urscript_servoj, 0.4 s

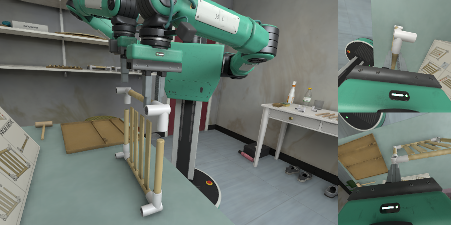R joints 129 35 -121 102 -60 79 107, 563 -176 281, -2 1 -100, 79 61 -1, 0. L joints 99 0 -91 50 97 -95 88, 726 -36 244, 1 0 -100, 62 -78 1, 15. Torso joints 554. Base. Camera 1106 66 327, -96 -16 -25, -18 98 7
servoj([2.2451, 0.6148, -2.1113, 1.7834, -1.0442, 1.3737, 1.8761]) # right
rq_move(255) # right
servoj([1.7336, 0.0077, -1.5865, 0.8681, 1.6977, -1.6528, 1.5373]) # left
rq_move(220) # left
set_torso([0.554])
set_base([0.000, 0.000, 0.0000])

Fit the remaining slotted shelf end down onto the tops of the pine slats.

servoj([2.2378, 0.6143, -2.1135, 1.7867, -1.0492, 1.3663, 1.8790]) # right
servoj([1.7287, 0.0094, -1.5866, 0.8721, 1.6959, -1.6496, 1.5396]) # left
rq_move(239) # left
set_base([0.000, 0.000, 0.0004])
